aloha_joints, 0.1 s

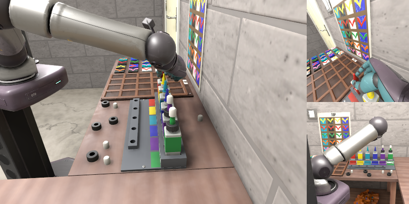R joints 32 64 56 68 9 66 -37, 585 143 114, -56 45 -70, 63 78 0, 5, tips 16 33 125, 16 62 126, 7 45 63, -10 43 56, -22 42 51. Torso joints 595. Base. Camera 797 -510 370, -32 82 -47, 94 34 -4
[0.562, 1.118, 0.972, 1.193, 0.154, 1.159, -0.640, 0.05, 0.016, 0.033, 0.125, 0.016, 0.062, 0.126, 0.007, 0.045, 0.063, -0.010, 0.043, 0.056, -0.022, 0.042, 0.051, 0.595, 0.000, 0.000, 0.000]

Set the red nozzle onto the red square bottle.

[0.600, 1.008, 0.981, 1.290, 0.150, 1.052, -0.623, 0.13, 0.016, 0.028, 0.125, 0.016, 0.067, 0.126, 0.007, 0.045, 0.069, -0.010, 0.041, 0.060, -0.022, 0.041, 0.055, 0.595, 0.000, 0.000, 0.000]
